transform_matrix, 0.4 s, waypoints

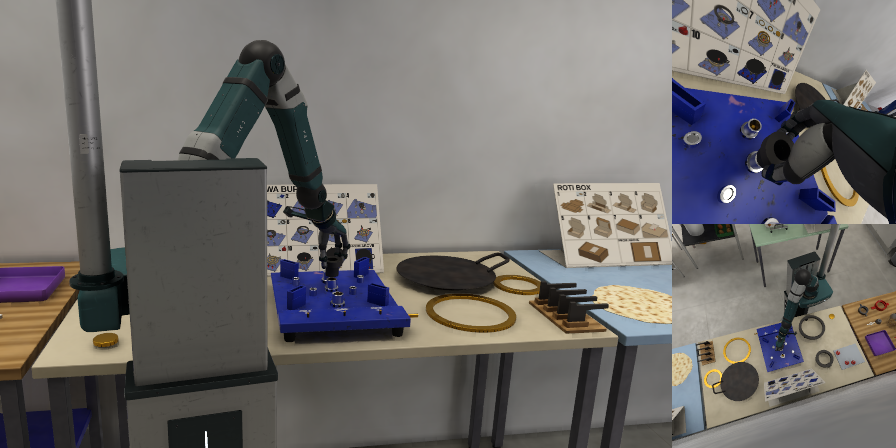R 352 -390 946, 0 0 -100, 58 -82 0, 48, tips 15 13 125, 24 75 125, 7 76 125. Base. Camera -1115 62 1464, 92 -29 -26, -29 -96 3
matrix: 0.817 0.576 -0.004 0.352 0.576 -0.817 0.003 -0.390 -0.001 -0.004 -1.000 0.946; gripper: 0.048; thumb: 0.015 0.013 0.125; index: 0.024 0.075 0.125; middle: 0.007 0.076 0.125
base: 0.000 0.000 0.000

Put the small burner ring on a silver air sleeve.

matrix: 0.807 0.590 -0.002 0.352 0.590 -0.807 -0.001 -0.390 -0.003 -0.001 -1.000 0.939; gripper: 0.034; thumb: 0.016 0.032 0.122; index: 0.023 0.065 0.124; middle: 0.006 0.068 0.123
